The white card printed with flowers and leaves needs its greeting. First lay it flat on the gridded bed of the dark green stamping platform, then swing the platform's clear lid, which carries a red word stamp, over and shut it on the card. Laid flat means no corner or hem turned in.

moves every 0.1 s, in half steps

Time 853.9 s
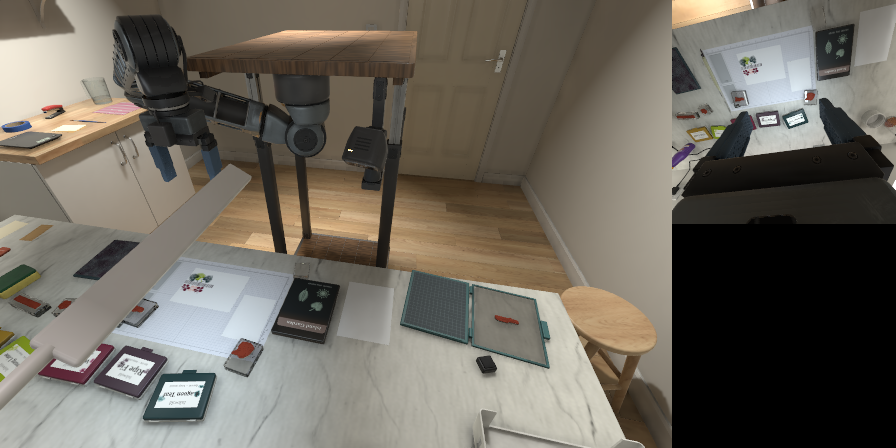C537 R430571381500600500598500479094e384543453

R501496503500500500490
R499504502500502500500
R499516502500506500478
R495536502500512500500
R492554504500518500465
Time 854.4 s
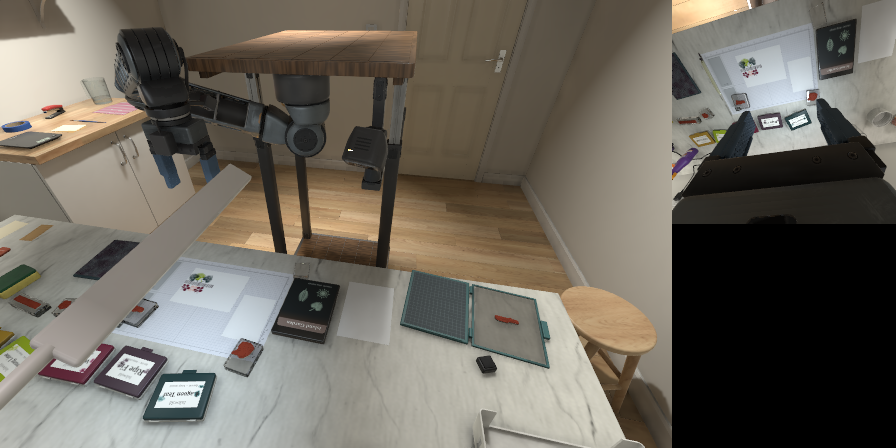C537 R429576381500600500596500473082e384545454

R488578504500528500500
R486598503498536499466
R483614507498542499500e484546526
R480620510500546500467e484550528
R479622512500550500500
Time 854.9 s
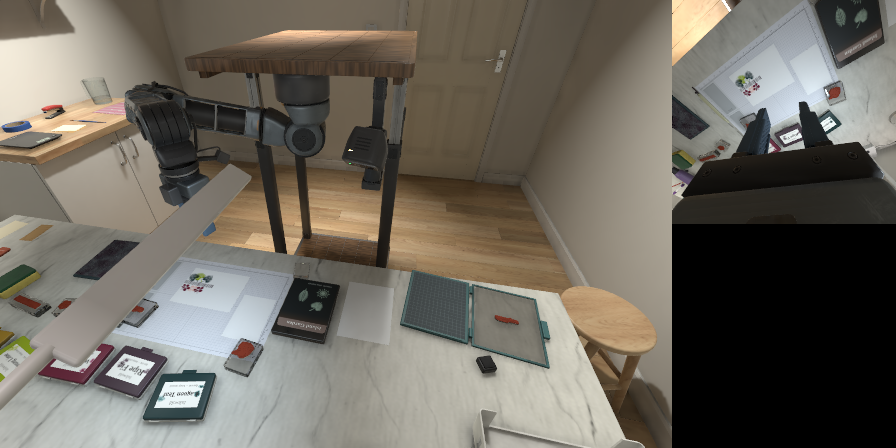C537 R424605382500600500580500441037e380556459

R476624513500556500474
R476618515500560500500
R473608516498562499500
R471598511498566499500
R467584503500568500500
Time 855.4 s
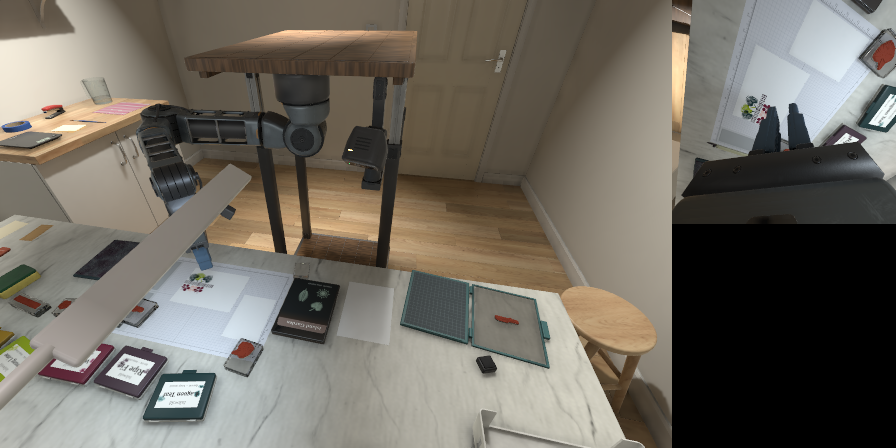C537 R416635385501600500536500407016e377572467

R467570492500566500500
R466554483500564500500
R466536477499558502500
R471524475499548502500
R478512477500534500500
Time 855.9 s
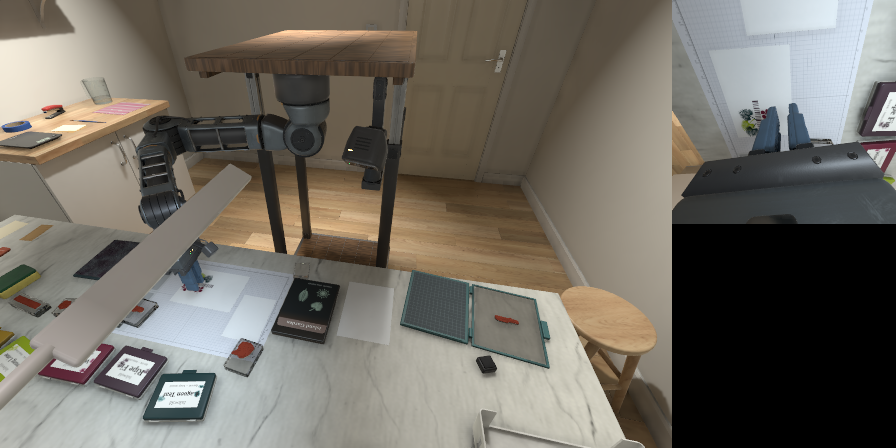C537 R407647380500600500486500401016e377579466

R485506482500524500500
R493500491500514500500
hold
R500496500
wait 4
R503494503
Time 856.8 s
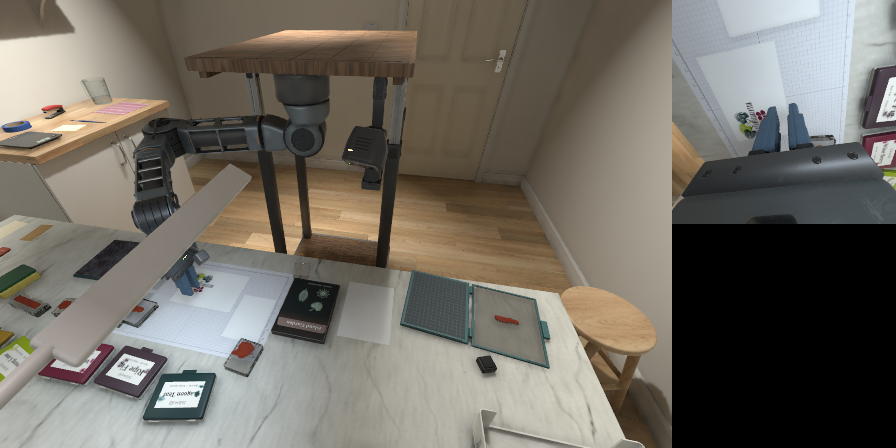C537 R406648378500600500478500402016e377580464

hold
hold
hold
R502508501
R502522501
R501540503502500501500
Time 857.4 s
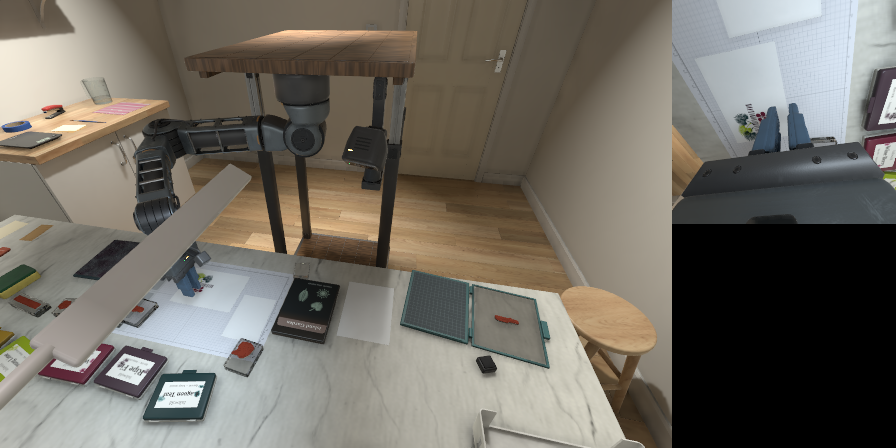C537 R406650378500600500478500402016e377581464

R501550503502502501500
R504550501
R504542501
R502532501500500500500e503530499
R502524501e503526499
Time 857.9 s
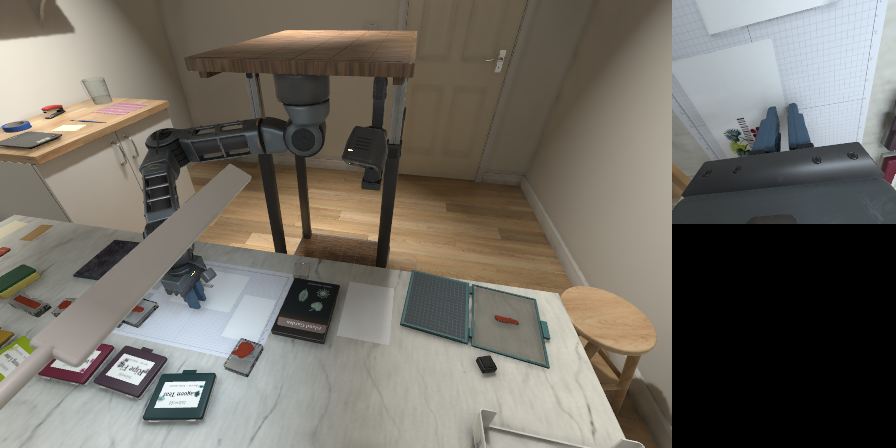C537 R406662379500600502477502403016e377589462

R500516500e501512496
R501508503e501504496
R501508503
hold
hold
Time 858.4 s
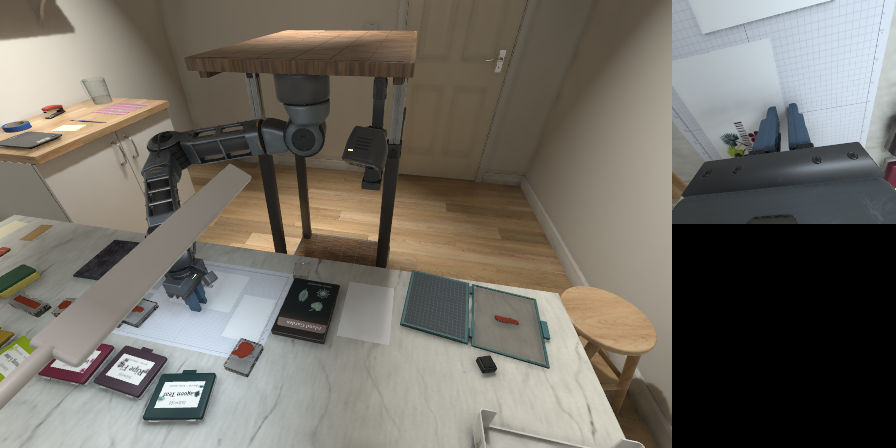C537 R406664379500600501477501403016e377590462

R501510503503500499513
R501510503503500499526
R503512510
R503512514501500498539
R506512519
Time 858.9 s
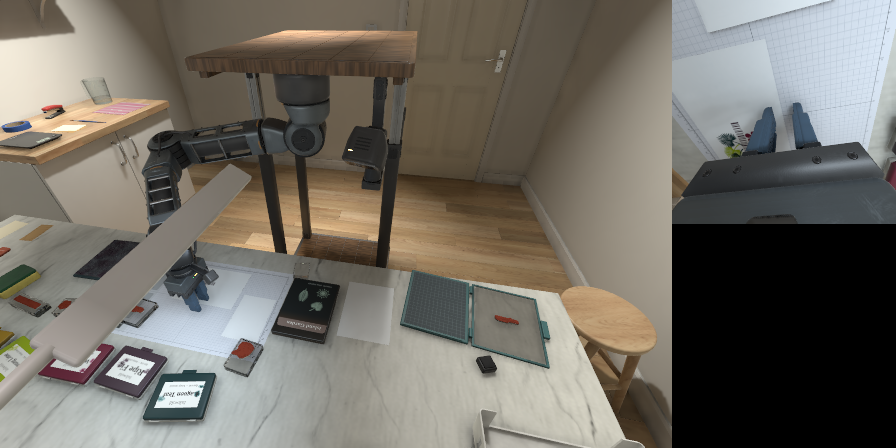C537 R406664380500600502477502403031e377590463

R504512518501500498540
R504512518503500499533
R505512517503500499537
R505512517
R507512517503500499532
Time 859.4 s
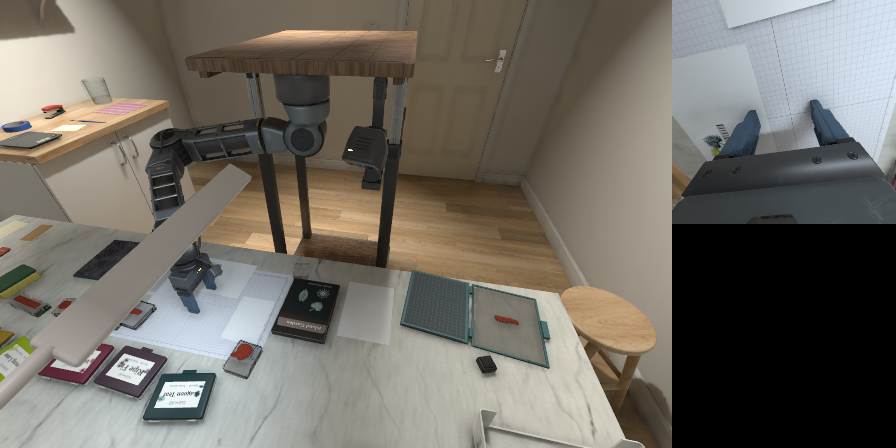C537 R407664384500600501477501403075e377590467

R507512517
R507512517503500497500
R506512519
R506512519
R505512517
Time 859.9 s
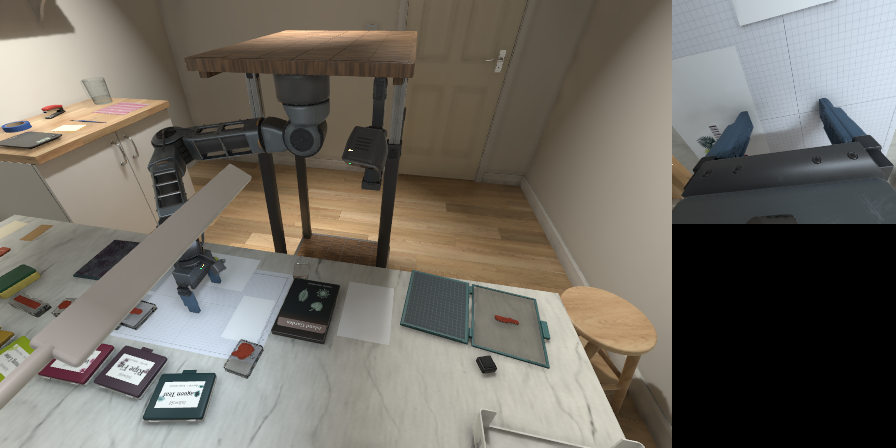C537 R408664387500600501477501403094e377589470

hold
hold
hold
R504500508
R504488508505500498488
R502478505
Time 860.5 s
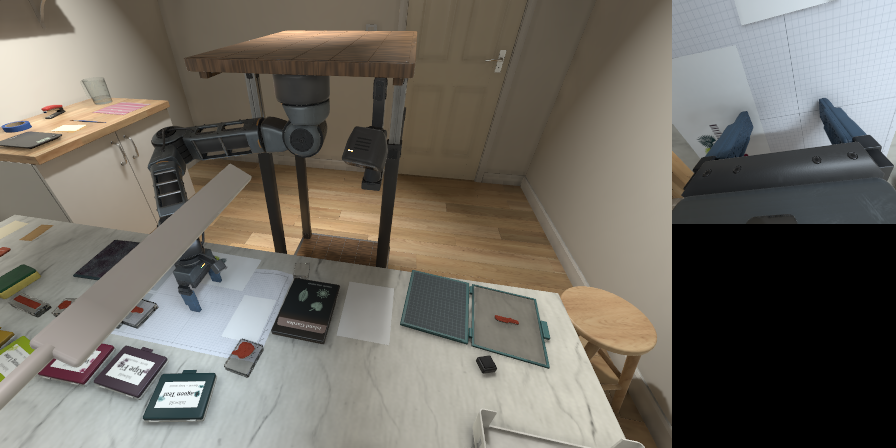C537 R408663388500600502477502403094e377589470

R502472505502500501475
R505480510500500500500
R503490514500502500476
R503494516
R503496516500500500482
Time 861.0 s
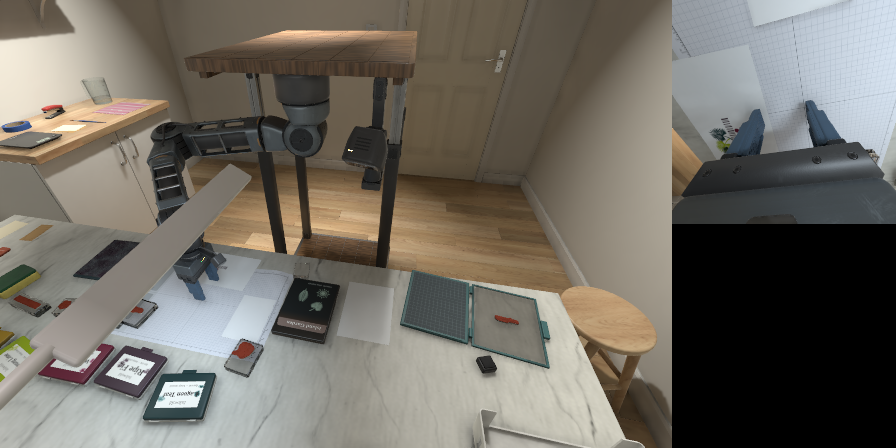C537 R409660390500600503477503403057e377586472

R505496515
R505496515500500500485
R505496517e501506515
R503496516500502500485
R503496514
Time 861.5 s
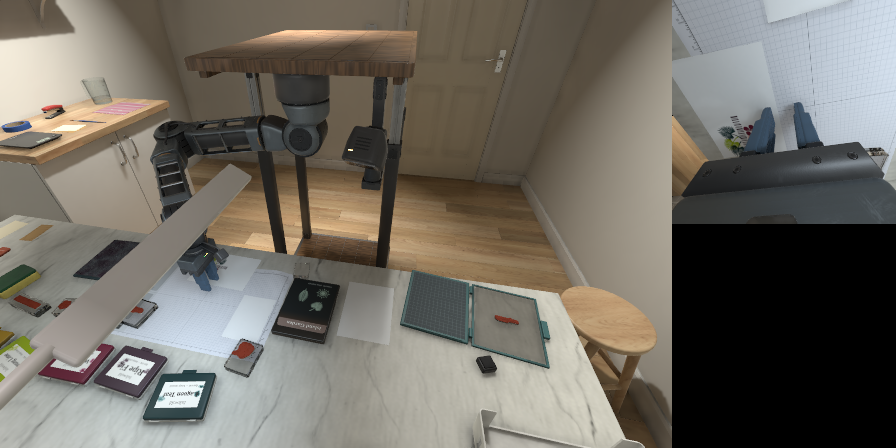C537 R409659394501600503476503403025e377587476

R505498515500500500494
R505502515
R504508512
R502518507
R503524503
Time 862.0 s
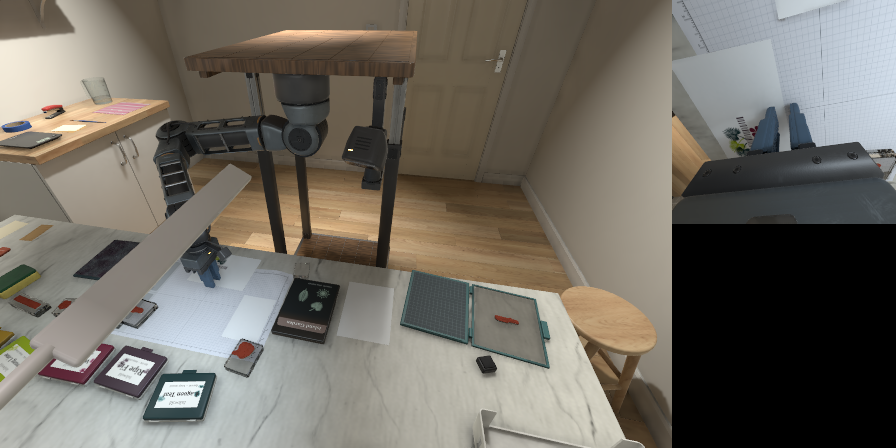C537 R410662397501600503476503403019e377588478

R502520501
R502512501500500500513
R500510500
hold
hold
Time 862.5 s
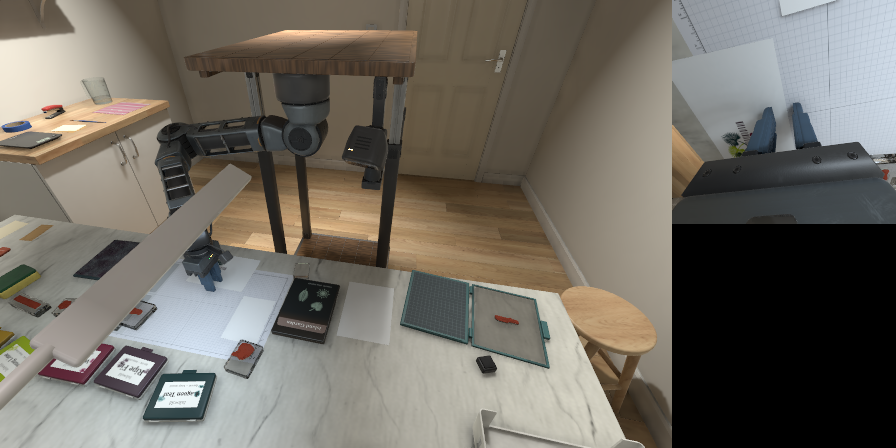C537 R410664397500600502476502403030e377589478

hold
R501510503
R501510503501500498513
R502510507
R504510512503500499516
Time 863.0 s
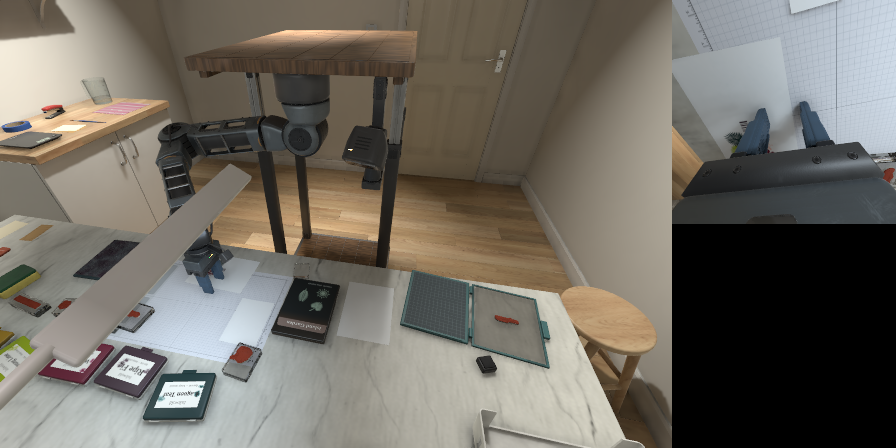C537 R410664397500600501476501403048e377589479

R505510517
R505510517503500499516
R506510519
R507510517503502499517
R506510519
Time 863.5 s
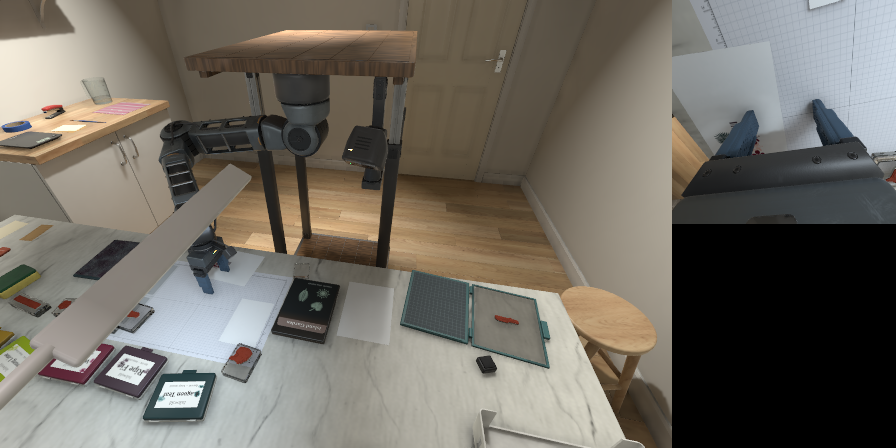C537 R411664401500600501476501403080e378589482

R507510517503500497517
R506510519
R507510517
R506510519
R506510519
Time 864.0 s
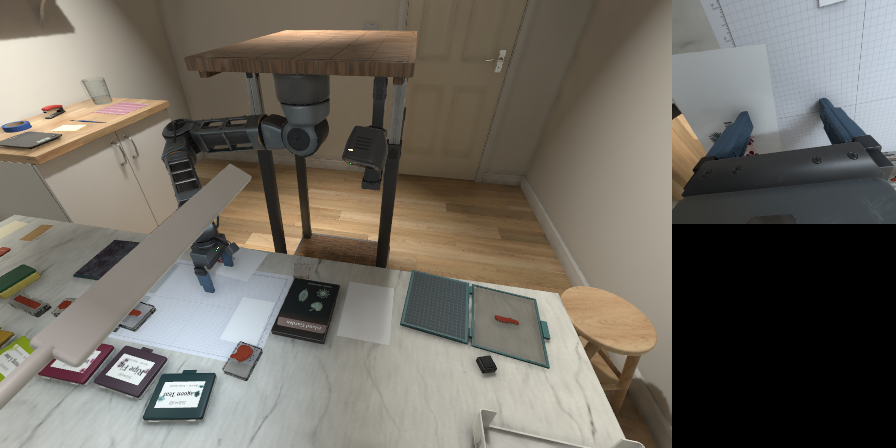C537 R412664404500600501476501403094e378588486

R505510515
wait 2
R504510508
hold
R504508508501500498500
R504506508498500499500
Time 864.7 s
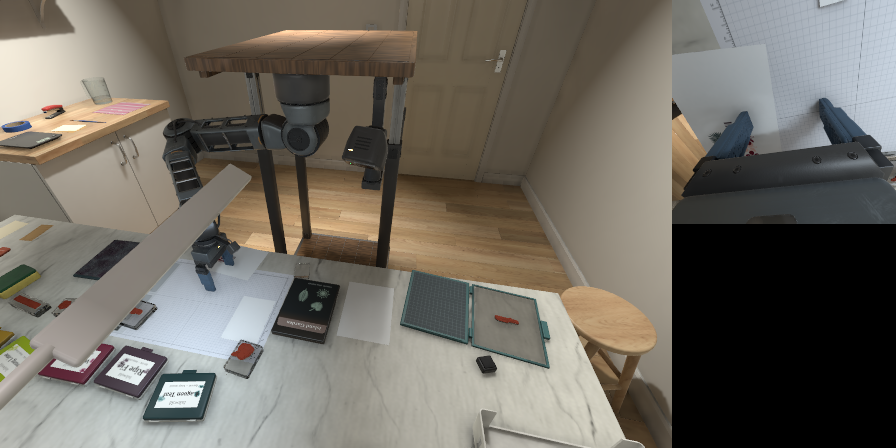C537 R412664405500600501476501403093e378588487

R504502508494500500500
R504500508491500501500
R506500513491496501500
R508502518494494500500
R510502520496492501500
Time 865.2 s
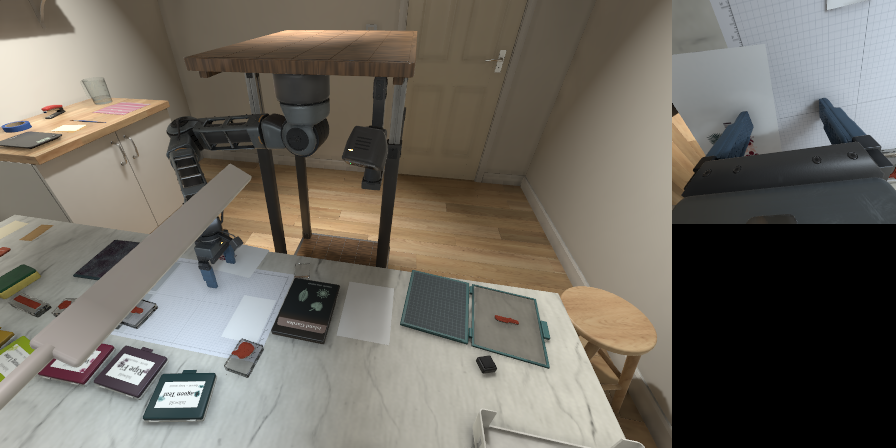C537 R413663408499600497479496402093e379588492

R512504521497492501500e506510525
R510504520498494499500
R507504515498496499500
R503504510
hold
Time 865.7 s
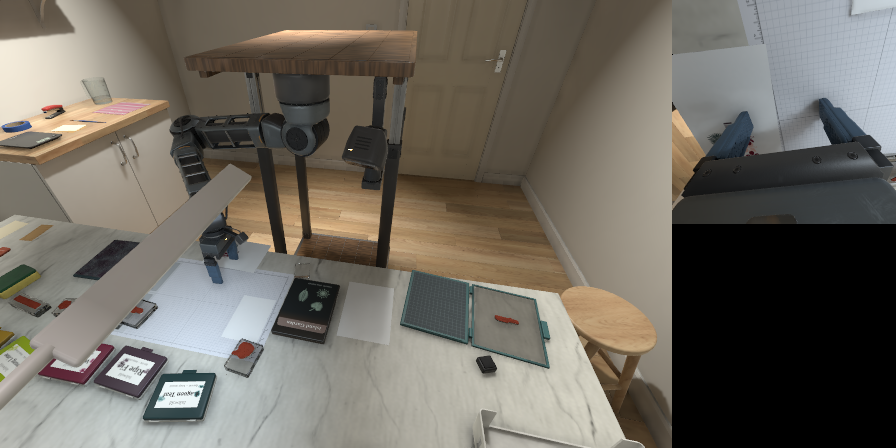C537 R415663411499600497483497401093e380588495

hold
R502502501
hold
R502498501
R502490501e502494507
R502478501e502482507
R502464501e502468505
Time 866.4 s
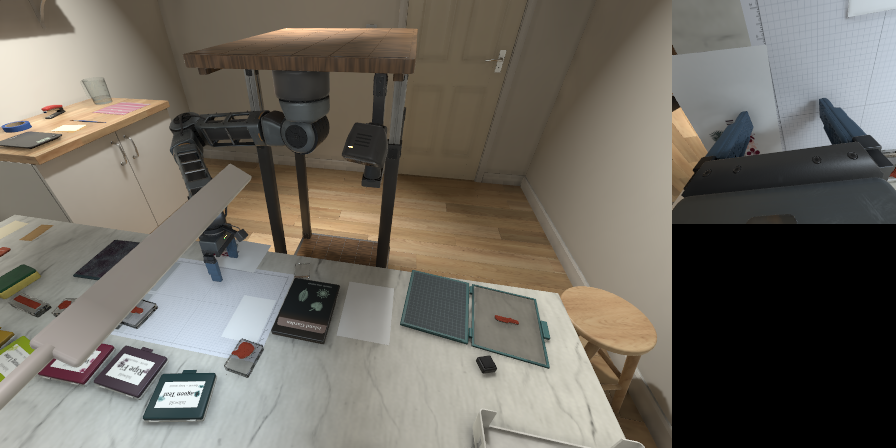C537 R415661412499600496483496401094e380586495

R502456501e501460503
R501450503e502452501
R501442503e499446502
R501438503e500446500
R502446501e500450500
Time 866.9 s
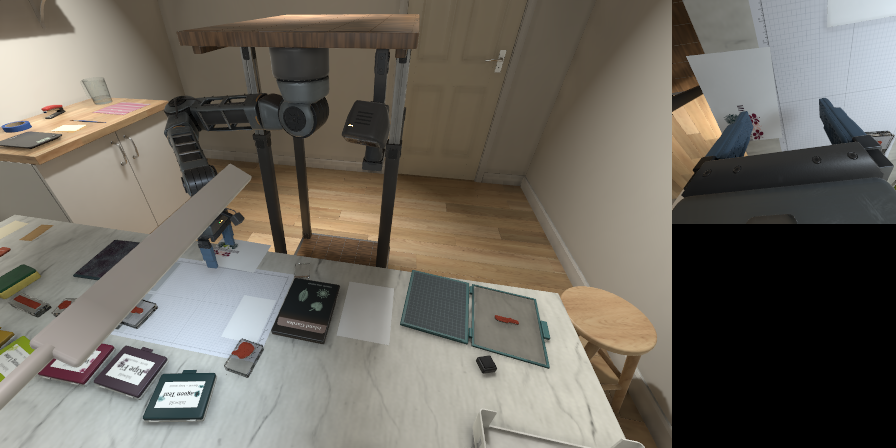C537 R415647412499600496483496401094e380574496

R502450501e500452500
R502452501e500454500
R501450503e500454500
R501454503e500458500
R501458503e500460500
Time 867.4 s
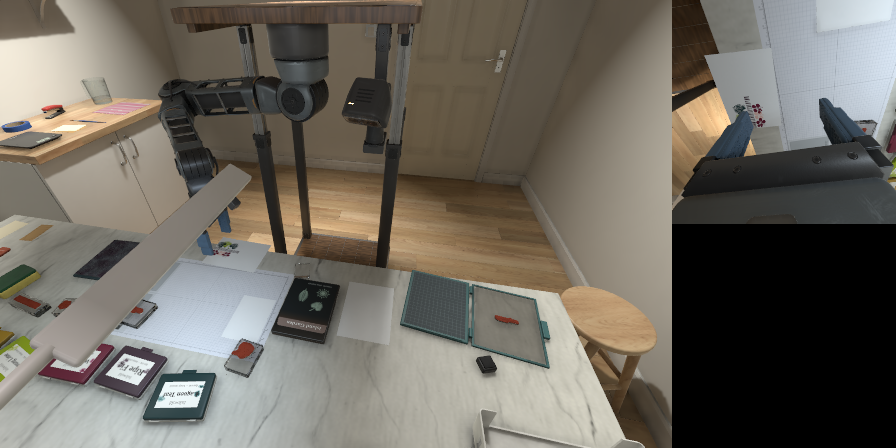C537 R415635412499600496483496401094e380562496

R502458501e500462500
R502456501e500458500
R501452503e500454500
R501456503e500458500
R501460503e502462501
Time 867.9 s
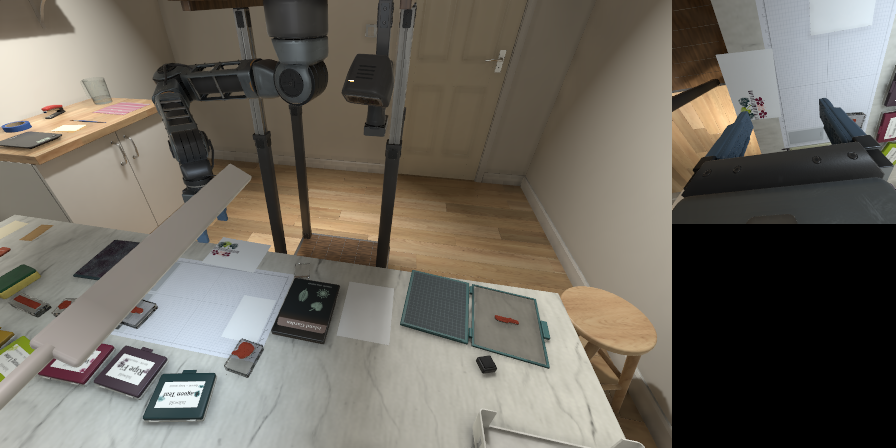C537 R415625411499600496483496401094e380551496

R502454501e500458500
R502450501e500454500
R502450501e500452500
R501452503e500454500
R501452503e499454502
